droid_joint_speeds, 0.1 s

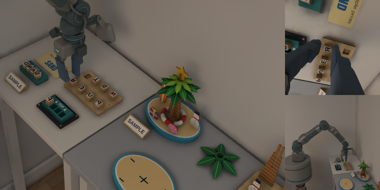R joints -2 51 92 0 37 94, 634 16 874, 1 0 -100, 100 -3 1, 29. Torso joints 247. Camera -76 -844 1928, 54 44 -71, 69 -72 9

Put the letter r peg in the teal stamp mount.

[0.00, 0.12, -0.04, 0.00, -0.08, 0.00, 0.68, 0.000]
